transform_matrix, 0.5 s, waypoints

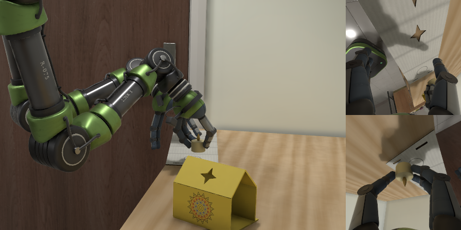R 545 6 64, 33 23 -92, -60 80 -1, 30, tips 0 -23 145, 12 23 146, -12 24 146. L 541 191 26, 17 -37 -91, 67 -64 38, 126, tips 0 75 145, 12 -74 147, -12 -74 146. Base. Camera 50 -1377 465, 29 93 -22, 96 -29 2
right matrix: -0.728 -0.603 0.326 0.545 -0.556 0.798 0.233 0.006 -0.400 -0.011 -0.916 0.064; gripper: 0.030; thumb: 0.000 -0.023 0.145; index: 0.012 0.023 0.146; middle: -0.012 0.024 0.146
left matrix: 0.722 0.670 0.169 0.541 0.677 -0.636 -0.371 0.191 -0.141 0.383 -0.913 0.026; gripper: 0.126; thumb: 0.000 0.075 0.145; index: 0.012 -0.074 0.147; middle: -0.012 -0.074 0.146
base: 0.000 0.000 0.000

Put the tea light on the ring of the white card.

right matrix: -0.676 -0.671 0.304 0.544 -0.615 0.741 0.270 0.051 -0.407 -0.004 -0.913 0.045; gripper: 0.015; thumb: 0.000 -0.012 0.141; index: 0.012 0.014 0.143; middle: -0.012 0.014 0.143
left matrix: 0.726 0.281 0.627 0.513 0.686 -0.351 -0.637 0.240 0.041 0.893 -0.448 0.013; thumb: 0.000 0.074 0.146; middle: -0.012 -0.074 0.147
